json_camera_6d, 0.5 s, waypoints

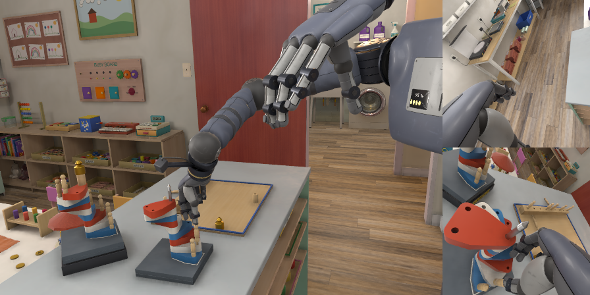R -78 182 920, 9 98 17, -43 -11 90, 32, tips 15 22 125, 24 69 125, 7 70 126, -10 41 66, -21 39 59. L 115 -46 429, 5 96 26, 95 -13 30, 96, tips 15 12 123, 21 -106 124, 4 -106 125, -13 -107 122, -28 -104 102. Base. Camera 541, -5 -96 -26
{"right": {"position": [-0.078, 0.182, 0.920], "rotation": [-0.900, 0.152, -0.408, -0.426, -0.115, 0.898], "gripper": 0.032, "thumb": [0.015, 0.022, 0.125], "index": [0.024, 0.069, 0.125], "middle": [0.007, 0.070, 0.126], "ring": [-0.010, 0.041, 0.066], "little": [-0.021, 0.039, 0.059]}, "left": {"position": [0.115, -0.046, 0.429], "rotation": [-0.323, -0.235, 0.917, 0.945, -0.133, 0.298], "gripper": 0.096, "thumb": [0.015, 0.012, 0.123], "index": [0.021, -0.106, 0.124], "middle": [0.004, -0.106, 0.125], "ring": [-0.013, -0.107, 0.122], "little": [-0.028, -0.104, 0.102]}, "base": [0.000, 0.000, 0.000]}

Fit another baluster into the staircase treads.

{"right": {"position": [-0.078, 0.180, 0.919], "rotation": [-0.900, 0.160, -0.406, -0.426, -0.125, 0.896], "gripper": 0.024, "thumb": [0.015, 0.029, 0.125], "index": [0.024, 0.066, 0.125], "middle": [0.007, 0.067, 0.126], "ring": [-0.010, 0.041, 0.066], "little": [-0.021, 0.039, 0.059]}, "left": {"position": [0.114, -0.046, 0.428], "rotation": [-0.323, -0.234, 0.917, 0.945, -0.135, 0.298], "gripper": 0.096, "thumb": [0.015, 0.012, 0.123], "index": [0.021, -0.106, 0.124], "middle": [0.004, -0.106, 0.125], "ring": [-0.013, -0.107, 0.122], "little": [-0.028, -0.104, 0.102]}, "base": [0.000, 0.000, -0.001]}
